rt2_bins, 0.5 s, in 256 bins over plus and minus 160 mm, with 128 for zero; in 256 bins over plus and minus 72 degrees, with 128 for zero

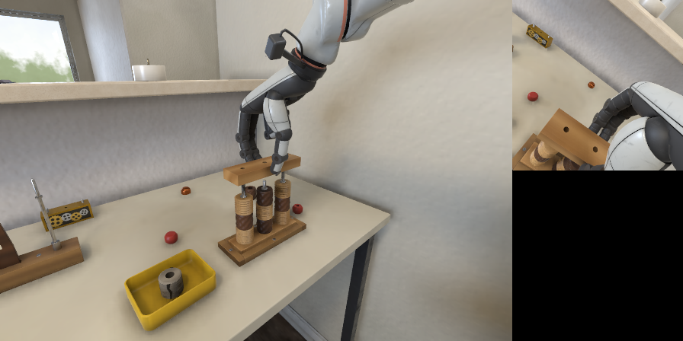R 549 -51 194, 0 0 -100, 100 0 0, 45, tips 22 32 177, 33 99 178, 8 98 178, -14 60 80, -31 60 72. Base. Camera 186 276 360, 72 -60 -36, -65 -76 -1

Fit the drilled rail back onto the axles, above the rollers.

0 128 128 120 128 128 128 200 128 128 128 128 128 128 128 128 128 128 128 128 128 128 128 128 128 128
